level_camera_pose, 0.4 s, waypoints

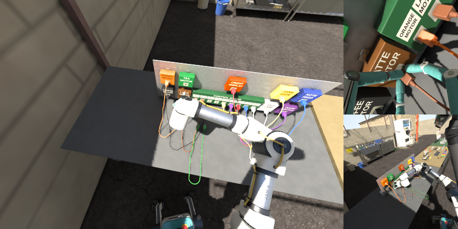R 75 660 460, 15 60 79, -12 80 -58, 10, tips 0 -1 195, 15 7 200, -14 7 199. Base. Camera 745, 0 89 46, 100 0 0
R519665365515560579488580442010t500500500i500500500m500500500 B500500500

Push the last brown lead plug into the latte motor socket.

R518665363515556582489583445028t500484503i507505500m494504500
